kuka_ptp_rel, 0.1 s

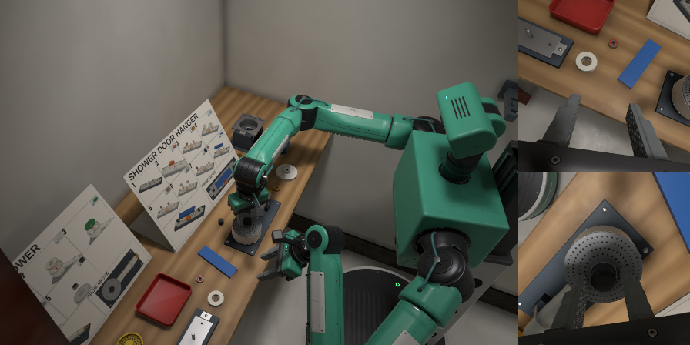R joints 90 8 -83 83 -91 97 -54, 585 69 95, 1 0 -100, 77 64 0, 36. L joints 55 52 -34 139 -125 109 61, 504 260 160, 63 1 -77, 2 -100 0, 50. Torso joints 544. Camera 471 818 1100, 8 -68 -72, -98 -17 5

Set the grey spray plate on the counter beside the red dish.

R: PTP_REL {A1 -0.08, A2 0.19, A3 0.13, A4 0.09, A5 0.05, A6 0.01, A7 11.46}
L: PTP_REL {A1 0.04, A2 -0.05, A3 -0.03, A4 0.00, A5 -0.01, A6 0.05, A7 0.02}
